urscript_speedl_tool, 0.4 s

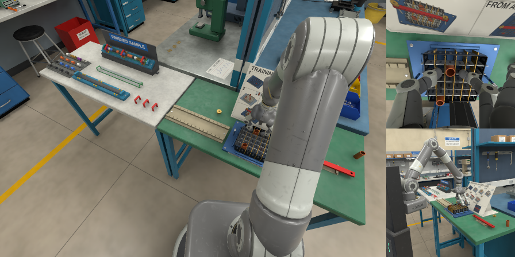R 321 734 515, 4 100 -1, 88 -4 -48, 39, tips 0 -32 176, 30 124 157, 0 30 179, -30 124 157. Base. Camera 815, 0 81 58, 100 0 0

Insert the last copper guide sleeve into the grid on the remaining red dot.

speedl(in_tool([0.017, 0.103, -0.102, 0.02, 0.01, -0.32]), a=5)
rq_move(190)
set_thumb([0.000, 0.000, 0.000])
set_index([0.000, 0.000, 0.000])
set_middle([0.000, 0.000, 0.000])
set_ring([0.000, 0.000, 0.000])
set_base([0.000, 0.000, 0.000])
